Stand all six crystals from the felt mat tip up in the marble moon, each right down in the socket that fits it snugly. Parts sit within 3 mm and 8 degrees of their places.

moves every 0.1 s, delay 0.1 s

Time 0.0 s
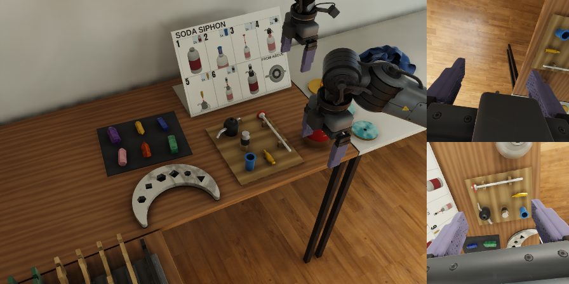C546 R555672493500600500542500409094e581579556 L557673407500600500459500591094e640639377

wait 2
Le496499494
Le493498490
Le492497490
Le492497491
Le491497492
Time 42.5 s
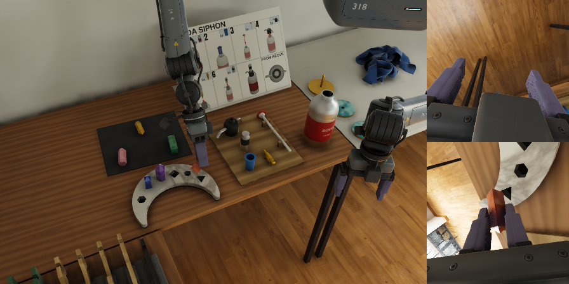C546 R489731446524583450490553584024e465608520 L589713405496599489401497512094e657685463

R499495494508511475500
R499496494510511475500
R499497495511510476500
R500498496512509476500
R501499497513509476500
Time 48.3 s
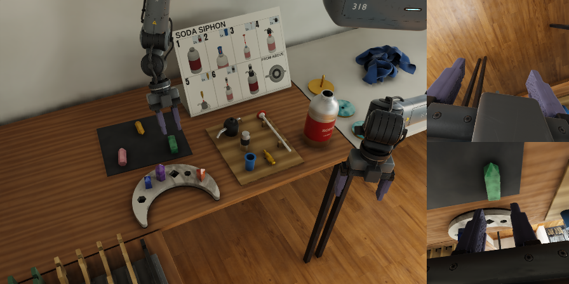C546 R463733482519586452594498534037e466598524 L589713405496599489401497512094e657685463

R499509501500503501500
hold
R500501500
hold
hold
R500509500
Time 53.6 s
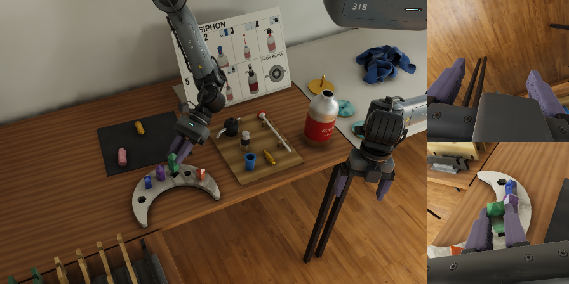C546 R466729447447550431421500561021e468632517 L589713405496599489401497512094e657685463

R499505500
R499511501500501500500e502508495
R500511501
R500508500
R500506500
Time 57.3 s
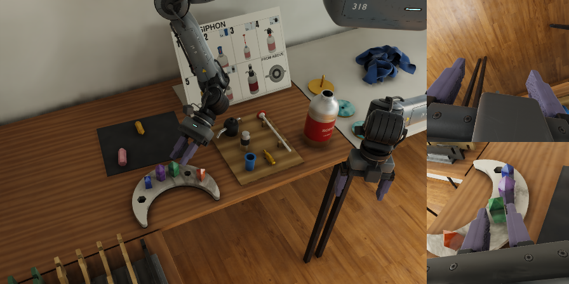C546 R470734452447552433421498561027e469637516 L589713405496599489401497512094e657685463

R495495515523496504500
R490495521527495503503
R485495525527494502500
R482496527526494501506
R478497529527493500500
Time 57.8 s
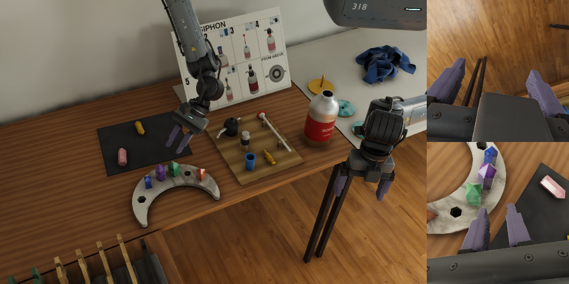C546 R464731464448575460417465543028e465611520 L589713405496599489401497512094e657685463

R474497531527492499507
R471497534527491497500
R469499535528491496500
R469500535528490494500
R471501533528490492500
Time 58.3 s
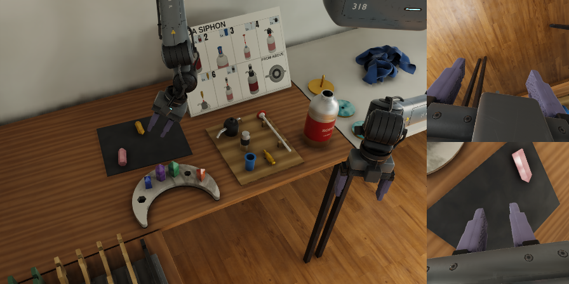C546 R449730481455589491411456509035e466601523 L589713405496599489401497512094e657685463

R473503531527490491500
R475505528526489490500
R479506524525489488500
R484507519525489486500
R490508514521490487500
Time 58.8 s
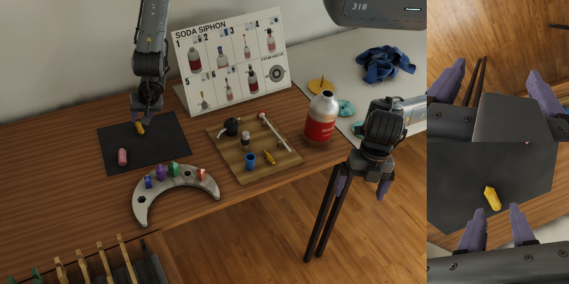C546 R436732496471591529406479472035e465607519 L589713405496599489401497512094e657685463

R497508508517492489500
R500508504511495493500
R500508501
R499506500501500500500
hold
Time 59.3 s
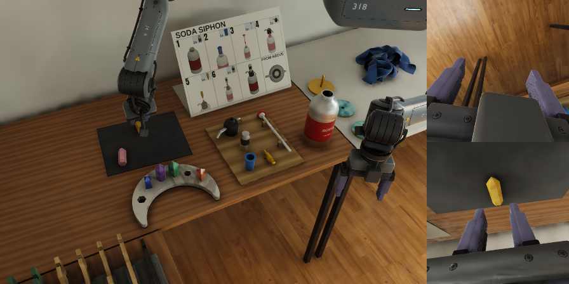C546 R434736500480586546408500460035e465621513 L589713405496599489401497512094e657685463

hold
R500501500
R501509500
R501517500
R502520499499500499500
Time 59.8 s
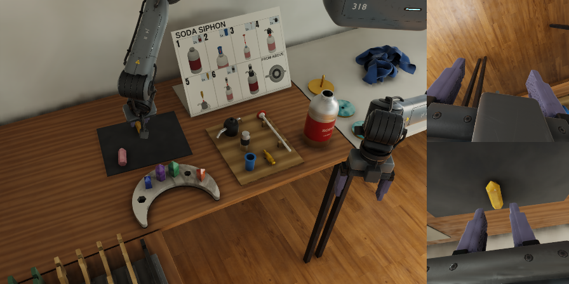C546 R434740500480586546408500460035e466625511 L589713405496599489401497512094e657685463

R501519499
R500514500
R500510500
R500505500
hold
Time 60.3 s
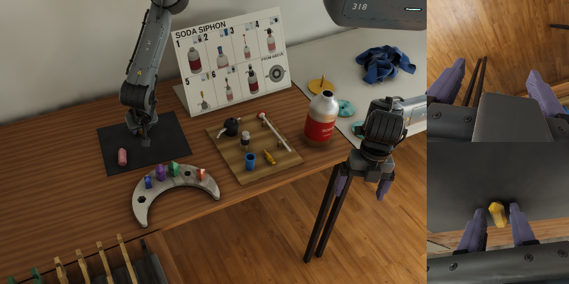C546 R434747499480587545408500460035e467630510 L589713405496599489401497512094e657685463

hold
R500500500500500500473
hold
hold
hold
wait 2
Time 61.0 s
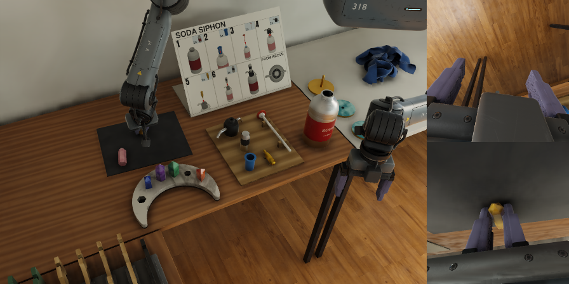C546 R434747499480587545408500460019e467630510 L589713405496599489401497512094e657685463

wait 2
R500494500
R500488499499501501500
R500484496492502503500
R503482491483504504500
R511481483476506505500
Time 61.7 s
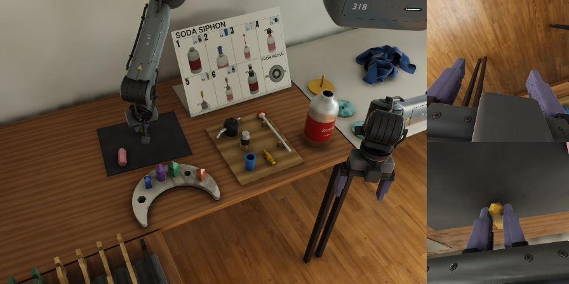C546 R435742498478590538408494462019e465618515 L589713405496599489401497512094e657685463

R519480475472507505500
R527481467471507504500e503456519
R532482462470508502500
R536485458470508500500
R537488457471507499500
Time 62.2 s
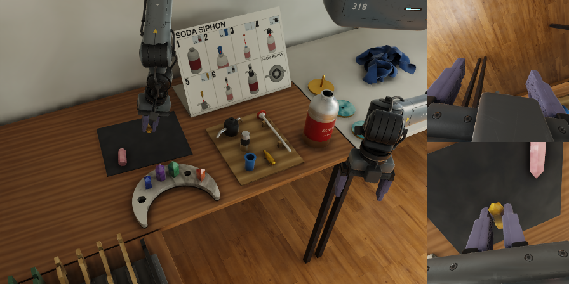C546 R446732484474596496405473482019e466599523 L589713405496599489401497512094e657685463

R538491456471507498500
R538493457470507497500
R536495459470506496500
R533497462470506494500
R528501467470505493500
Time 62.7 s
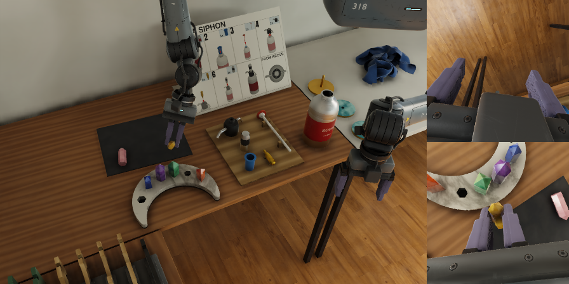C546 R469727458475580445403478512019e465605523 L589713405496599489401497512094e657685463

R521504474470504493500
R514505484474502493500
R508505492481501494500
R503506496490500497500
R500507498496500499500
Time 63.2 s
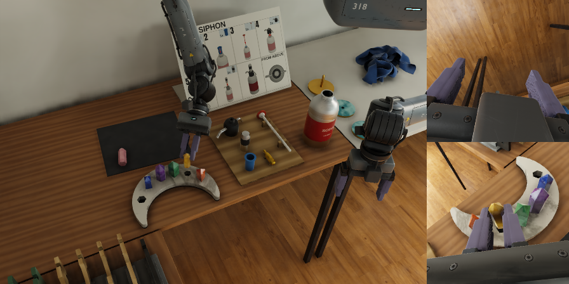C546 R477729448480551416403500523019e467626518 L589713405496599489401497512094e657685463

R500505499
hold
hold
hold
R498506500
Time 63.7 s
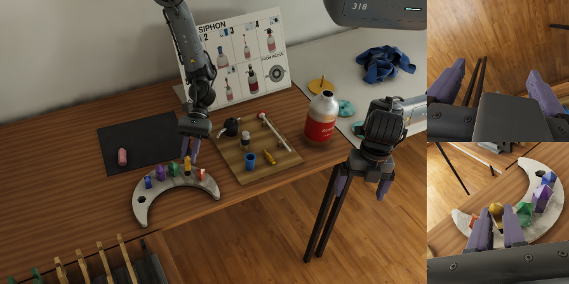C546 R477731448480550415403501523019e467628518 L589713405496599489401497512094e657685463

R498511501
R499511501
R500508501
R500506500
R500506500501500500500
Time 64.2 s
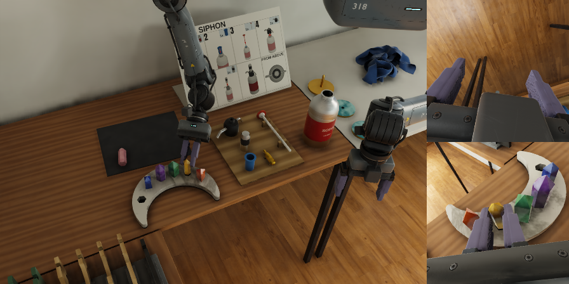C546 R477736448480549415403501523019e468632517 L589713405496599489401497512094e657685463

R501507501
R502507502501500500500
R502507502
hold
hold
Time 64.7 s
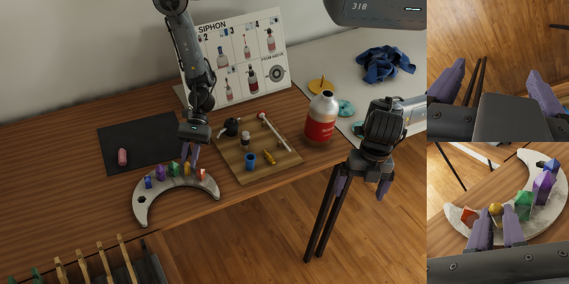C546 R477737448480549415403500523019e468634517 L589713405496599489401497512094e657685463

R503509503503500499500
R504513503
R504515504
R504516504
R505516504505500499500
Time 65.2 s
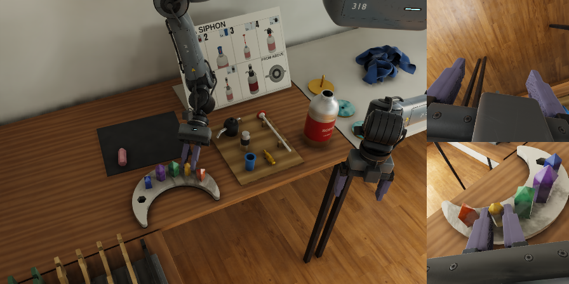C546 R477740448480549415403501523019e469636517 L589713405496599489401497512094e657685463

R505514505
R506514505
hold
hold
R503507503503499499500
R500502501501499500510
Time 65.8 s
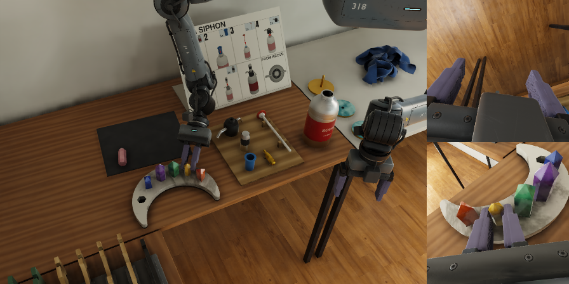C546 R477740448480549415403500524019e469637517 L588713404496599489401497512094e657685463

R499501500501500500507
R499500500501500500500
hold
hold
hold
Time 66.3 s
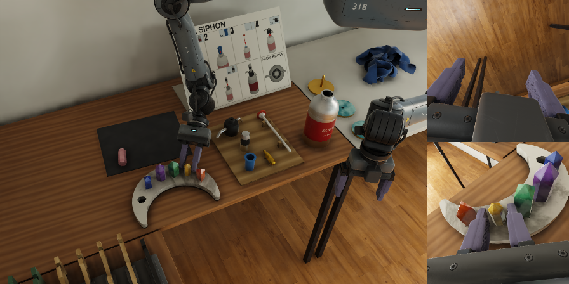C546 R477740448480549415403500523026e469636517 L589713405496599489401497512094e657685463

hold
hold
R501498503
R502495506
R502493510
R501492512501499500500
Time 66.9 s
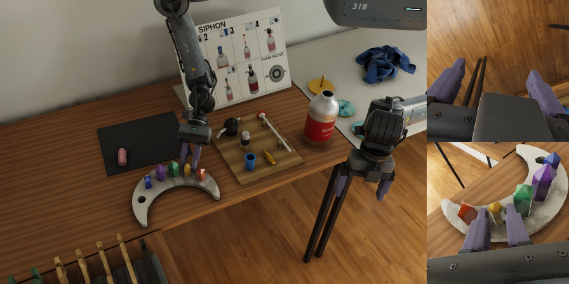C546 R477739450480550416403500523026e469634518 L589713405496599489401497512094e657685463

R493488515504496500500
R481484517508493500505
R466485517510491500500
R455488516509491500512
R451491515508492500500
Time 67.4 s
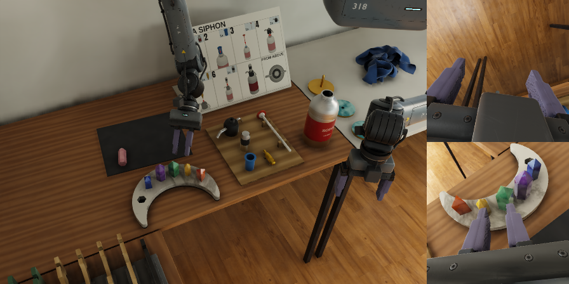C546 R469732458487558420401498514026e466619520 L589713405496599489401497512094e657685463

R451494513507492500515
R449497512507493500500
R449499511507493500500
R449502510507492500500
R452506510508491499500
